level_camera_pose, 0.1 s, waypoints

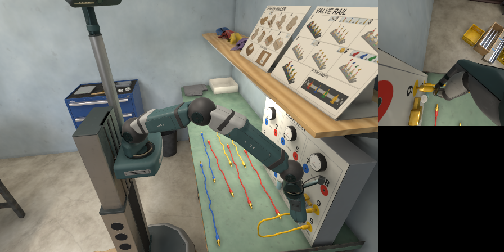R 399 722 505, 50 75 44, -24 60 -76, 0, tips 13 35 125, 17 51 126, 6 45 62. Base. Camera 909, -3 52 86, 100 6 0
R600680376550575544476560424000t500500500i500500500m500500500 B500500500

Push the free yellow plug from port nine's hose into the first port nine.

R606680377549575545478560423000t507540479i509461475
